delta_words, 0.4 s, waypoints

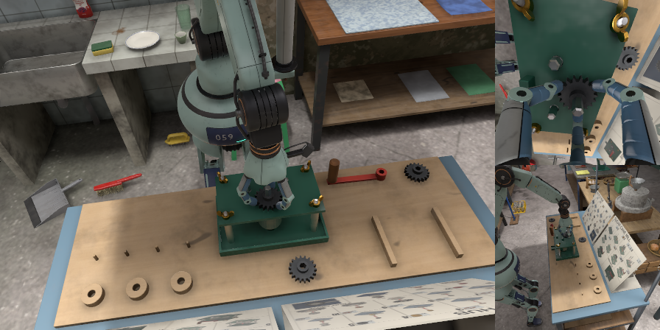R -3 653 501, 0 100 -1, -24 0 -97, 51, tips 0 -33 146, 29 16 146, -29 17 146. Base. Camera 795, -6 74 67, 100 8 0

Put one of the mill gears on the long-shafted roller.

R away 1 tipaway 0 close 11t500499500i501500500m500501500 B500500500
